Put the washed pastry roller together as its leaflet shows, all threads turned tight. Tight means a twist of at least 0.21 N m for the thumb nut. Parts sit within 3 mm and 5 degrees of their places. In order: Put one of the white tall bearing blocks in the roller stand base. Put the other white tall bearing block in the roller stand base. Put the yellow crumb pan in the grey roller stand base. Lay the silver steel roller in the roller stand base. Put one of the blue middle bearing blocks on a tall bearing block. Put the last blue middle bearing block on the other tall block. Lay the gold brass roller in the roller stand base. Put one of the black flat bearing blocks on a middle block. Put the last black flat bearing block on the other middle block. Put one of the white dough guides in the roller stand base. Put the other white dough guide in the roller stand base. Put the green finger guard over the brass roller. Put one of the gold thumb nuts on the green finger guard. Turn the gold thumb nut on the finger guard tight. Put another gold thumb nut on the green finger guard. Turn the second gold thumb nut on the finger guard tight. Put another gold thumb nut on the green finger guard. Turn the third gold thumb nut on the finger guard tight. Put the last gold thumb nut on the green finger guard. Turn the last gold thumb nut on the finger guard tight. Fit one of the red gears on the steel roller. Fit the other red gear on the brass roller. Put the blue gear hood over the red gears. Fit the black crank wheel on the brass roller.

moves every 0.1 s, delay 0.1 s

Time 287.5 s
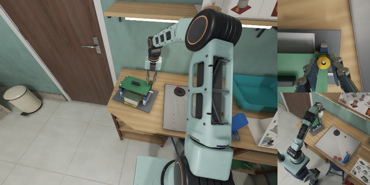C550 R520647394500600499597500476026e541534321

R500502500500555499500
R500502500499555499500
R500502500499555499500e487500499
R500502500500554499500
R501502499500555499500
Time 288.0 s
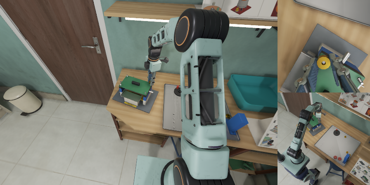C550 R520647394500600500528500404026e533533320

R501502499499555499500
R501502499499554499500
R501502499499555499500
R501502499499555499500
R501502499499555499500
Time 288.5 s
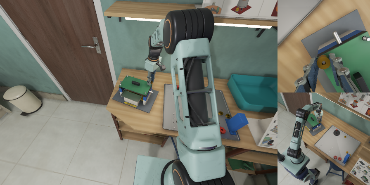C550 R519647394500600500431500427026e524533318

R501503499499550499500
R500502499499532499500e484504500
R500502499499511499500
hold
hold
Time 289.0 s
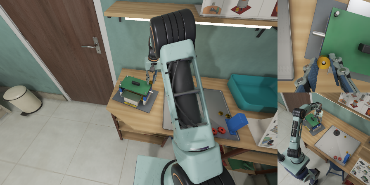C550 R519647395500600500401500490026e516534318

R501502499500498500510
R501502499500493500509e496501500
R500502499500474500500
R500502499499455500500
R500502499499446500500
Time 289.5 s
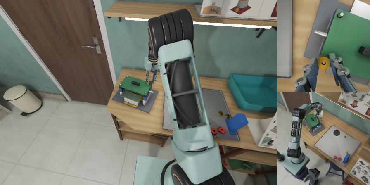C550 R520647395500600500404500473026e516534318

R501500500500444500500
R500499500501444501500
R500499500500444501500
R500500500500444501500
R500500500500445501500
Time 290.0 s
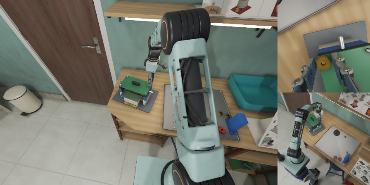C550 R519647394500600500473500404036e524533319

R501500500500446500500
R500500500500445500500
R500500500500445501500
R500500500500445501500
R500500500500446501500
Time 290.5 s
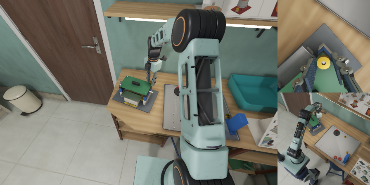C550 R520647394500600500571499429036e532533319

R500500500500446500500
R500500500500445500500
R500500500500445501500
R500500500500445501500
R500500500500445500500
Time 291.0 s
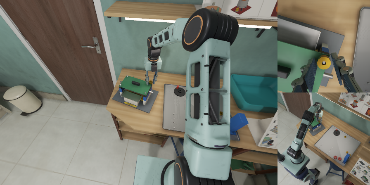C550 R520647394500600500597500525036e540534320

R500500500500445500500
R500500501500446501500e519508503
R500500500500446501500
R500500500500445500500
R500500500500445500500
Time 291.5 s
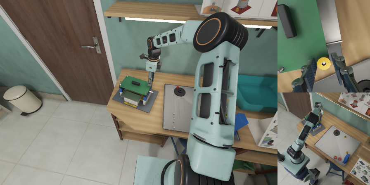C550 R519647394500600499527501596036e549538322

R500500500500446501500
R500500500500447501500
R500500500500446500500
R500500500501446500500
R500500500500446501500e516511502
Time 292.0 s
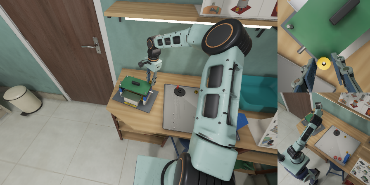C550 R520647394501600499430501571036e557542323

R500500500500446501500e518515504
R500500501500450500482e516515503
R500500500500470500500
R500500500500494500500
R500500500500523500500
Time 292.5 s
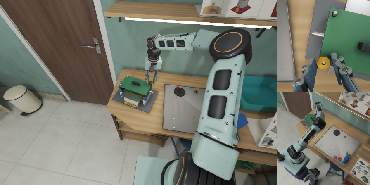C550 R520647394500600499400500491029e564548325

R500501500500545500500
R500501500500553500500
R500501500500555499500e488490498
R499501500500555499500
R499501500500554500500
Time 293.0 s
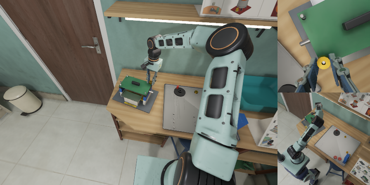C550 R520647394500600500422500562026e559544324

R499501500499555500500
R499501500499556500500
R499501500500556499500
R499501500500554499500
R499501500499554499500e487495498
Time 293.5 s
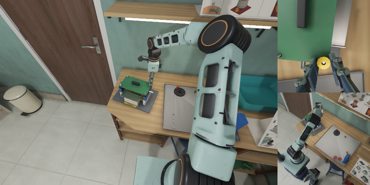C550 R520647394500600500515500599026e551538322

R499501500499555500500
R499501500500556500500
R499501500500554500500
R500501500499554500500
R500501500499554499500
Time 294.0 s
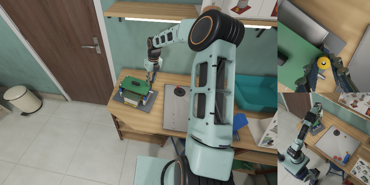C550 R520647394500600500593500537026e543535321

R500501500500554499500
R500501500500556499500
R500502500500556499500
R500502500500554499500e487499498
R500502500500554499500
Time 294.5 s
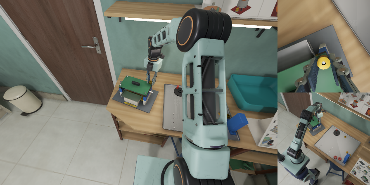C550 R520647394500600499578500438026e534533320

R500502499500555500500
R500502499500555500500
R500502499499555499500
R501501499499555499500
R501501499499555499504
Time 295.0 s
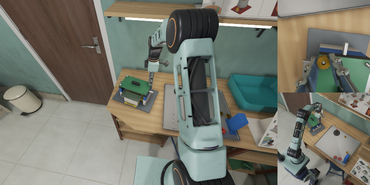C550 R519647394500600500486500401025e526532319

R501502499499556499500
R501502499499554499500
R501502499499554499500
R501502499499552499500
R501502499499532499500
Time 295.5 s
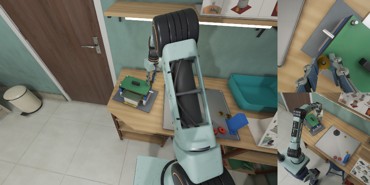C550 R519647395500600500408500461025e517534318

hold
R501502498499501500500
hold
R500502498499500500510
R500502498499498500500
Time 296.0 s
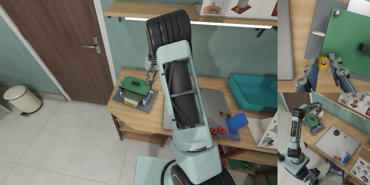C550 R519647395500600500401500490025e514534317

R500501499500493500500e495501500
R501500500500475500500
R500500500500456500500
R501500501500446500500
R500499500500445501500
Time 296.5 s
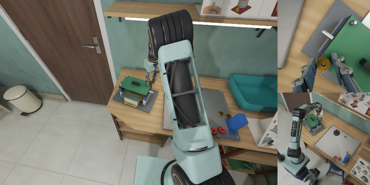C550 R520648394501600500416500445035e515534318

R500499500500446501500
R500499500500445501500
R500500500500445501500
R500500501501445501500
R500500500501446501500
